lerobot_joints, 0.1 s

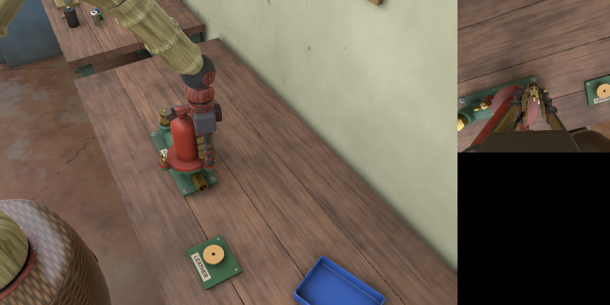R joints 4 23 31 93 0 32 31, 587 -41 124, 0 0 -100, -56 -83 0, 20. Torso joints 356. Camera 100 -603 902, 49 48 -72, 67 -74 -3
{"j1.pos": 4.2, "j2.pos": 23.3, "j3.pos": 30.8, "j4.pos": 93.2, "j5.pos": -0.4, "j6.pos": 32.3, "j7.pos": 30.5, "grip.pos": 16, "t1.pos": 355.6}

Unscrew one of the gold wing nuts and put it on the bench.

{"j1.pos": 4.1, "j2.pos": 23.4, "j3.pos": 30.7, "j4.pos": 93.3, "j5.pos": -0.5, "j6.pos": 32.3, "j7.pos": 30.7, "grip.pos": 6, "t1.pos": 355.5}
